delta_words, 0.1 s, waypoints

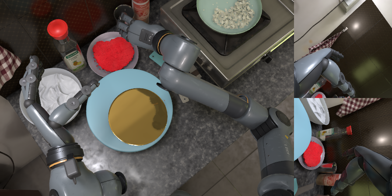R -15 772 461, 0 74 67, -96 -18 20, 96, tips 17 -13 122, 29 106 123, 6 107 125, -18 107 121. L -154 510 211, 34 1 94, 94 5 -34, 96, tips 17 13 122, 29 -106 124, 6 -107 125, -18 -107 121. Camera 977, 1 95 31, 100 -1 0

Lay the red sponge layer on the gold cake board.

R left 28 down 34 near 1 tipnear 20 tipleft 4t500500500i500500500m500500500r500500500 L right 0 tipaway 0
